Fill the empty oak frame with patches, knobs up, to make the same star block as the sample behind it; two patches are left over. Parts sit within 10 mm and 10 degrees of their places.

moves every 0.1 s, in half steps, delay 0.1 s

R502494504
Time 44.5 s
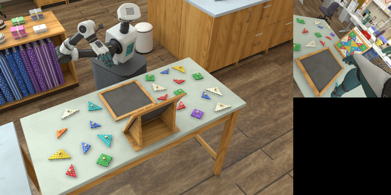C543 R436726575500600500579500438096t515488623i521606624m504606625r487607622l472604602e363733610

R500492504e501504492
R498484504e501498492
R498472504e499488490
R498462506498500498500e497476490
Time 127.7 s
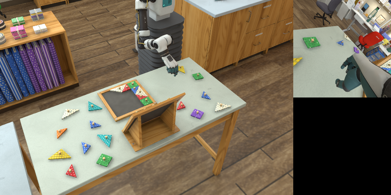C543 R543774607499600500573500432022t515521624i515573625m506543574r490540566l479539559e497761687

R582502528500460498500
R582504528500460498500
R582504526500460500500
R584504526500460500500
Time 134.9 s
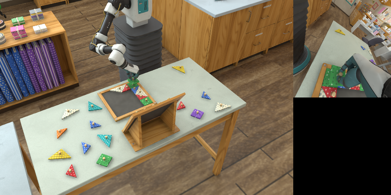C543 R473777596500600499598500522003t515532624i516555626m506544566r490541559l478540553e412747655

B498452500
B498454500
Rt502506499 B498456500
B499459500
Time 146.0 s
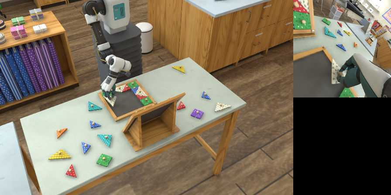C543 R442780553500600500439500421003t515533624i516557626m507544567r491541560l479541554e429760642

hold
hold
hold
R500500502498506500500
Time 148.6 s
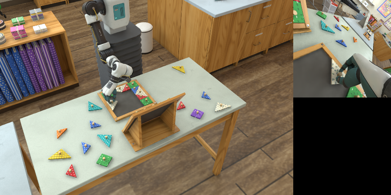C543 R441787552500600500431500427008t516528625i516558626m507544566r490542559l479541554e429760642

R500468498500498500500t499493499m500501504r500501503l500500503
R496460494500494500500t499498500m500500502r500500502
R486458477500484500500m499500502r500500502
R477466461500472500500m499499504r500500502l500500502
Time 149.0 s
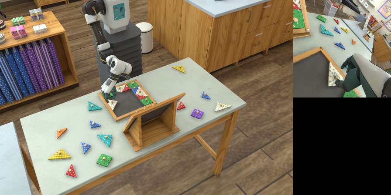C543 R440781551500600500433500425024t515520624i515572626m507545570r490542562l478541556e429759641

R470474448500466500500t500501500m500500502r500500502
R468484446500464500500m500500502
R468490444498464500500m500500501r500499501l500499501
R468492446498464500500
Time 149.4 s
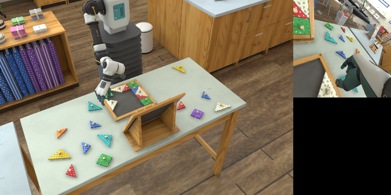C543 R434777540500600501453500412023t515521625i515572626m506544573r490542564l478541558e421757633

R468492446498462500500r500499501
R468494446500462500500l501499501
R468496444500464500500r500499501
R468498446498464498500m500500501
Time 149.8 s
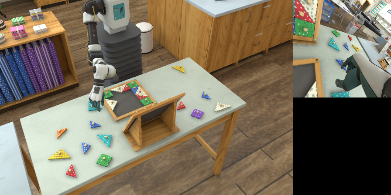C543 R428776527500600501479501402023t515521625i515572626m506544574r490541566l478539559e411753625

R468500446498464498500
R468502446498464500500
R473504450498466500500
R475508456498470500500
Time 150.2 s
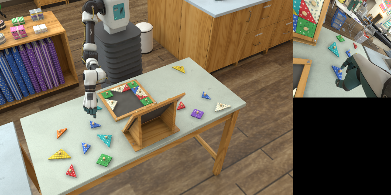C543 R421778515500600500505500400023t515521625i515572626m506544574r490540566l479539560e404746618

R480512467498478500500
R487514479500484500500
R493508490
R498498498498496500500
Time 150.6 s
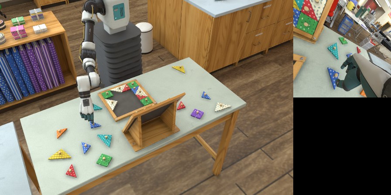C543 R418781508500600500520500402023t515521625i515572626m506544574r490540566l479539560e403740612

hold
hold
hold
R502516504t500506500i500494500
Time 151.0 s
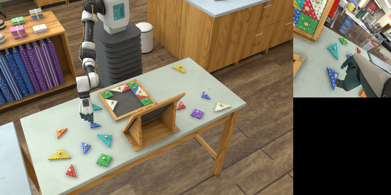C543 R417781508500600500521500402023t515521625i515572626m506544574r490540566l479539560e403739611

R502534504
R502536506t500506500i500494500
R500526504t500505500i500494500
R500518504t500505500i500494500
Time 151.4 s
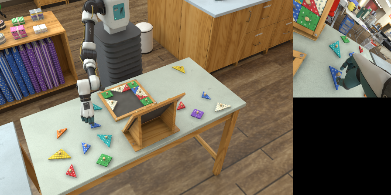C543 R418787508500600500521500402013t515527625i515566626m506544574r490540566l479539560e404740612

R502510504t500505500i500494500
R502502502500500500500t500505500i501494500
Rt500505500i501494500
R500496504t500501500i501493500
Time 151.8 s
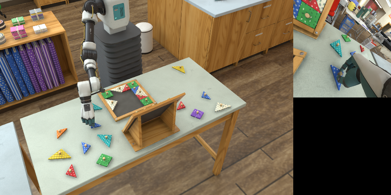C543 R418790508500600500521500402005t515532625i516559626m506544574r490540566l479539560e404740612

Rt500502499i500496499
Rt500506498i500494498m500500499r500500499l500500499
R500494504t501509497i501494497m500500497r500500497l500500497
R500488504l501500497
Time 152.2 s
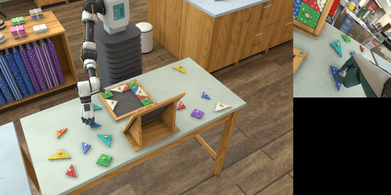C543 R418790508500600500521500402003t515533625i516557626m506544574r490540566l479539559e404740612

R500474502t500508498m500500497r500500497
R500460504i501493498m500500497r500500497l501501498
R507446518m500500497l500500498
R517438541500498500500
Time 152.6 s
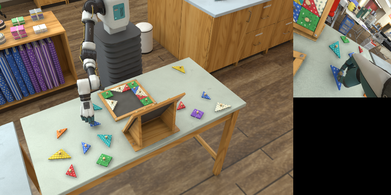C543 R418785509500600500521500402002t515534624i516558626m506544570r490540562l479540556e403740612

R528442564500494500500t501507499m500500497r500501498l500501498
R536460584502490500500
R541476597502490500500
R543486599502490500500
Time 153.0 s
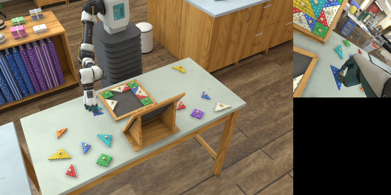C543 R423775522500600500525500403002t515534625i516558626m506544567r490541560l479540554e397747619

R545490601502490498500
R545494599502490498500
R545498599500490500500
R545500601500490500500
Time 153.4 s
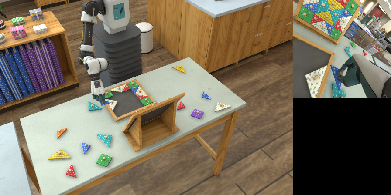C543 R432774543500600500531500405002t515534625i516558626m506544567r490541560l479541554e394756631

R545502601502490500500
R545506601502490500500
R543512595502490500500
R538518584502492500500
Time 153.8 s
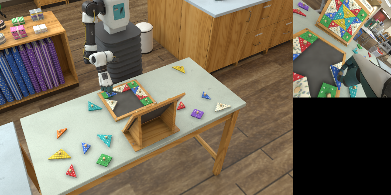C543 R440775563500600500538500407002t515534625i516558626m506544567r490541560l479541554e398764646

R529522566500492500500
R521526547
R512522525
hold
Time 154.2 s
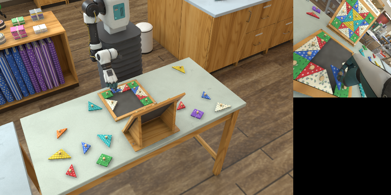C543 R445780576500600500542499409002t515534625i516558626m506544567r490541560l479541554e406769661

R502502502
hold
hold
hold
hold
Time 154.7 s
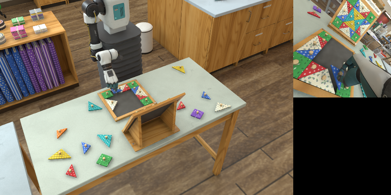C543 R446781576500600500542500409002t515534625i516558626m506544567r490541560l479541554e407769662

hold
R502498502
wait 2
R502510500500498500500
R502522500
R502526502
R502520502
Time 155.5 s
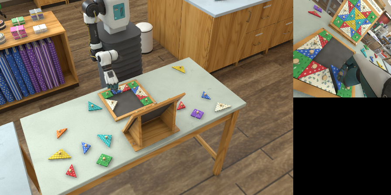C543 R446784576500600500543500410002t515534625i516558626m506544567r490541560l479541554e406769663

R500514504
R496508506
R491502511
R489498513
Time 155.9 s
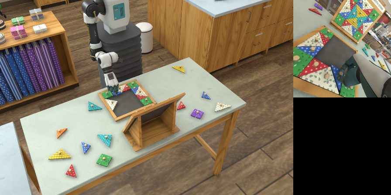C543 R445787576500600500543500410002t515534625i516558626m506544567r490541560l479541554e405770665

R493498509
R498500504
hold
hold
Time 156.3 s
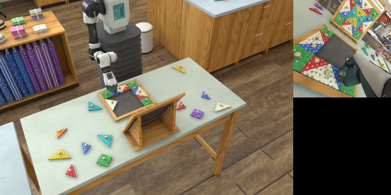C543 R443788578501600500543500410002t515534625i516558626m506544567r490541560l479541554e403770667

R500498502
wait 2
Rt500503499i500496499
R502496502t500499500i500499500
Rt500498500i500502500
R500494502t500496500i500504500
R500488502t500490500i499511499m500500502r500500502l500500501
R502480502t500488500i499516499r500500503l500499503
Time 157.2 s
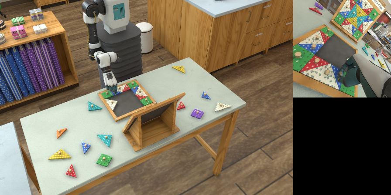C543 R443788578500600500543500410005t515532625i516560626m506544567r490541560l479541554e403770666

R502472500i499511499m500501504r500500504l500499504
R502466500t500496500i500504500l500499504
R502464500t500499499m500499505r500500502
R502466502m500500502r500500502
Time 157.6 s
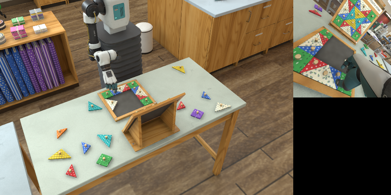C543 R443783578500600500543500410024t515521625i515574625m506545570r490541563l478539558e403769664

R502478502m500500502l501500501
Rm500500501
Rr500500501
Rm500499501
hold
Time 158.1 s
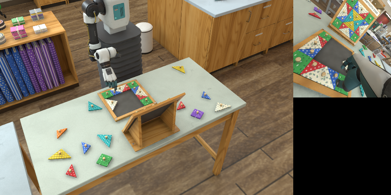C543 R443779578500600500543500410023t515521624i515573626m506544574r490541566l479539559e404769663

B501501503
B505503511
B511506523
B517510536
R508500495502500502500 B521513547
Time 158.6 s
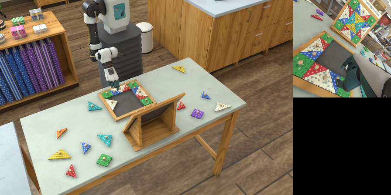C543 R449778577501600500546499411022t515521624i515573626m506543574r490541566l479539559e408769660

B525516556
B529519565
B532521571
B533521574
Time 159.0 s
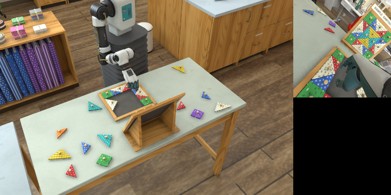C543 R482779575500600501560500420022t515521624i515573626m506543574r490541566l479539559e428769650

B533522575
R500496502 B533522576
B532521573
B531520569
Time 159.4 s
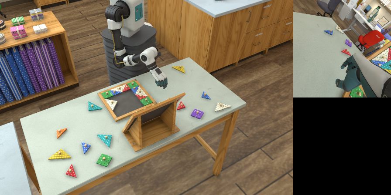C543 R527779580500600501577501436022t515521624i515573626m506543574r490541566l479539559e456769641

B528518563
B524515554
B520513545
B516510535
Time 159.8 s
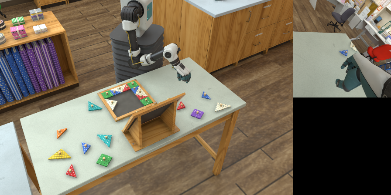C543 R563779593499600501588501452022t515521624i515573626m506543574r490541566l479539559e481769638

B510506523
B504502510
hold
hold
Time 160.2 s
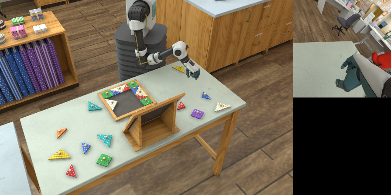C543 R576779600499600500591501459022t515521624i515573626m506543574r490541566l479539559e491769639

hold
hold
hold
hold
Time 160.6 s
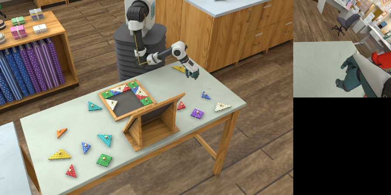C543 R575778600500600501591500458022t515521624i515573626m506543574r490541566l479539559e491769639

hold
hold
R509494487
R522492468
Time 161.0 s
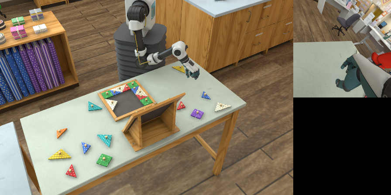C543 R575779600500600501591501458022t515521624i515573626m506543574r490541566l479539559e491769639

R538490447500502500500
R548488433
R555488424
R557488418498504498500
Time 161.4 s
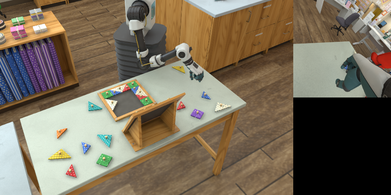C543 R582777590499600501591501458022t515521624i515573626m506543574r490541566l479539559e496766628

R557490418
R557492418
R558496416500502500500
R558500416500504500500
